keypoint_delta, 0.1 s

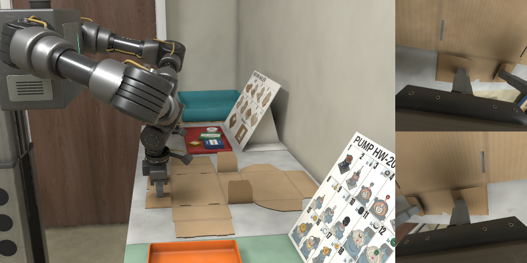R -120 513 1091, -2 97 26, 10 26 -96, 0. L -133 505 1226, 2 97 -25, 8 -25 -96, 0. Base. Camera 536, 0 28 96, 100 2 0

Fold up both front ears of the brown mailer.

R500505500499500501499500501 L501510498500499495499501504 B500500500
